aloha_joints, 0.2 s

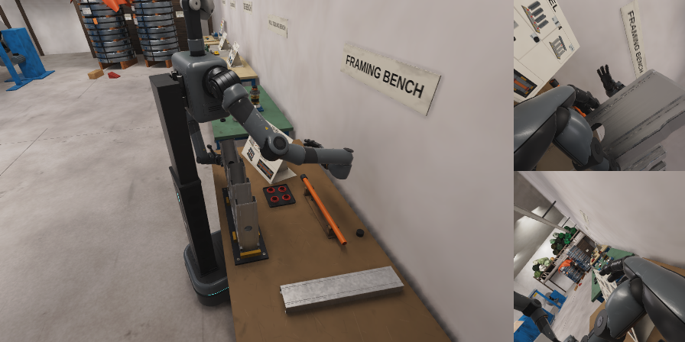R joints 15 43 -12 59 133 -102 -17, 426 -271 328, -65 76 -2, 76 65 1, 96, tips 17 -18 119, 30 111 121, 6 112 122, -19 112 118. L joints -3 37 -91 77 23 66 76, 143 -12 197, -26 -94 21, -96 26 -7, 83, tips 16 3 124, 28 -96 125, 6 -97 125, -17 -97 121. Torso joints 889. Base. Camera -285 -1155 984, 37 73 -57, 88 -47 -3
[-0.047, 0.641, -1.594, 1.343, 0.407, 1.147, 1.325, 0.86, 0.016, 0.003, 0.124, 0.028, -0.096, 0.125, 0.006, -0.097, 0.125, -0.017, -0.097, 0.121, 0.267, 0.753, -0.203, 1.034, 2.322, -1.780, -0.295, 1.00, 0.017, -0.018, 0.119, 0.030, 0.111, 0.121, 0.006, 0.112, 0.122, -0.019, 0.112, 0.118, 0.889, 0.000, 0.000, 0.000]

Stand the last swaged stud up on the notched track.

[-0.046, 0.631, -1.598, 1.321, 0.411, 1.156, 1.333, 0.71, 0.020, -0.044, 0.120, 0.026, -0.068, 0.125, 0.006, -0.081, 0.124, -0.017, -0.089, 0.122, 0.267, 0.753, -0.203, 1.034, 2.322, -1.780, -0.295, 1.00, 0.017, -0.018, 0.119, 0.029, 0.111, 0.121, 0.006, 0.112, 0.122, -0.018, 0.112, 0.118, 0.889, 0.000, 0.000, 0.000]
